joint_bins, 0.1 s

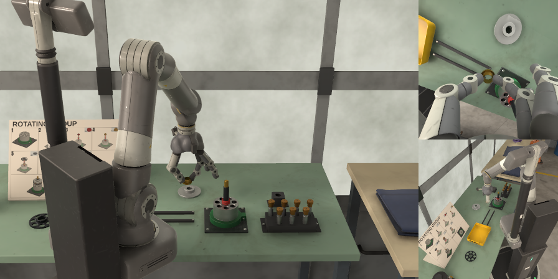R joints -17 8 11 126 -16 54 30, 419 187 145, 0 1 -100, 96 -26 0, 18, tips 0 -22 175, 30 96 176, 0 19 177, -30 98 175. Torso joints 760. Camera -634 -1078 1088, 61 66 -44, 74 -67 1

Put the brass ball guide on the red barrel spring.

135 124 124 126 129 134 110 6 128 128 128 128 128 128 128 128 128 128 126 129 128
